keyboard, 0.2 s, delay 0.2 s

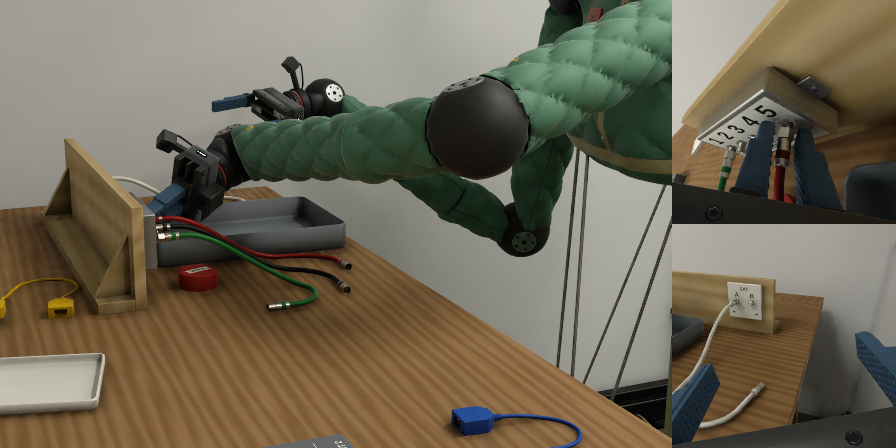R -189 318 1987, -80 7 -60, -59 -26 76, 110. L -257 371 1438, -53 29 -80, -19 88 44, 17. Camera 452, 0 25 97, 100 0 0

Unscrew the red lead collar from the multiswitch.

R> w1 L> a1 i6 j2 x17
